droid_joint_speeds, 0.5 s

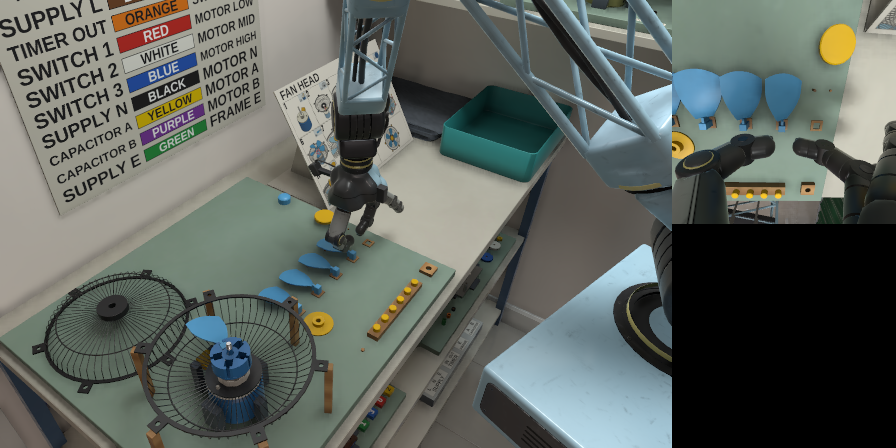R joints -33 42 -34 120 44 30 41, 612 45 75, 0 -3 -100, 29 -96 3, 20, tips 0 -23 158, 30 125 157, 0 21 160, -30 124 157. Torso joints 596. Base. Camera 0 584 763, 61 -49 -63, -61 -79 2

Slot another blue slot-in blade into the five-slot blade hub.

[0.05, 0.04, 0.05, -0.01, 0.04, -0.04, -0.03, 0.87, 0.000, 0.000, 0.000, 0.000, 0.000, 0.000, 0.000, 0.000, 0.000, 0.000, 0.000, 0.000, 0.000, 0.000, 0.000, 0.000]
